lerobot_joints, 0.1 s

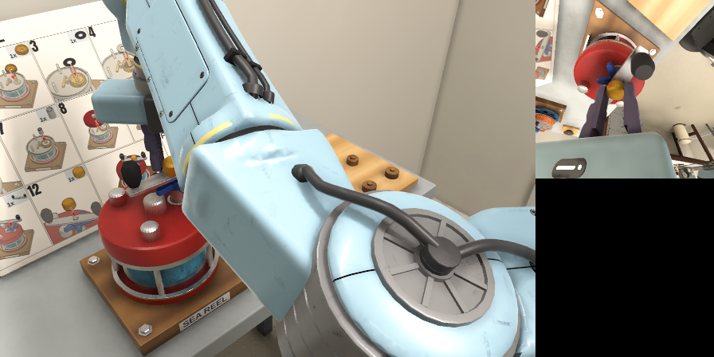R joints -73 82 -108 87 30 139 155, 519 317 167, 0 0 -100, -71 -71 0, 22. Torso joints 473. Camera 137 515 449, 62 -52 -59, -65 -76 -1
{"j1.pos": -72.6, "j2.pos": 82.1, "j3.pos": -108.3, "j4.pos": 87.2, "j5.pos": 29.6, "j6.pos": 138.7, "j7.pos": 154.9, "grip.pos": 31, "t1.pos": 472.9}

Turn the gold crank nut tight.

{"j1.pos": -72.8, "j2.pos": 82.1, "j3.pos": -108.2, "j4.pos": 87.7, "j5.pos": 29.6, "j6.pos": 138.4, "j7.pos": 154.3, "grip.pos": 0, "t1.pos": 472.9}
